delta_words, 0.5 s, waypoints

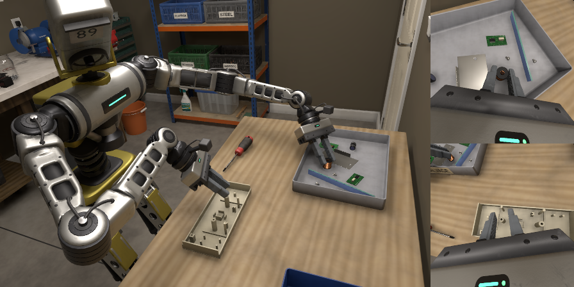R -30 548 676, 68 73 -5, -9 2 -100, 26. L 292 591 831, 28 71 -65, -92 0 -40, 24. Base. Camera 622, -5 51 86, 100 10 0

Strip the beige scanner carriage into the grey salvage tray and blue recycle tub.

R right 3 down 1 away 10 tipnear 1 cw 7 tipleft 1 L right 0 tipaway 0 open 13 B500500500
